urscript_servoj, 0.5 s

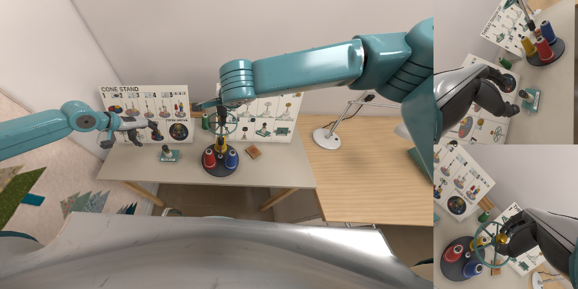R joints 99 16 -103 110 56 -78 94, 447 1 1166, 0 -1 -100, 99 11 0, 27, tips 16 26 124, 24 67 125, 6 68 125. L joints 51 73 -69 111 76 -40 -5, 423 302 1052, 0 0 -100, -76 65 0, 52, tips 15 -13 125, 23 -80 126, 6 -81 125. Torso joints 483. Base. Head 3 56. Camera 94 3 1528, 55 3 -83, 5 -100 0
servoj([1.7353, 0.2813, -1.7909, 1.9136, 0.9701, -1.3632, 1.6402]) # right
rq_move(184) # right
set_thumb([0.016, 0.026, 0.124]) # right
set_index([0.024, 0.067, 0.125]) # right
set_middle([0.006, 0.068, 0.125]) # right
servoj([0.8852, 1.2805, -1.2047, 1.9318, 1.3203, -0.6930, -0.0800]) # left
rq_move(116) # left
set_thumb([0.015, -0.013, 0.125]) # left
set_index([0.023, -0.080, 0.126]) # left
set_middle([0.006, -0.081, 0.125]) # left
set_torso([0.483])
set_base([0.000, 0.000, 0.0000])
set_head([0.0500, 0.9858])

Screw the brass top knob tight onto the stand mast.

servoj([1.7190, 0.4750, -1.8166, 1.8038, 1.3991, -0.7510, 0.3995]) # right
servoj([0.8770, 1.2738, -1.2102, 1.9221, 1.3136, -0.6832, -0.0820]) # left
set_thumb([0.015, -0.013, 0.124]) # left
set_torso([0.488])
set_base([0.000, 0.000, 0.0003])
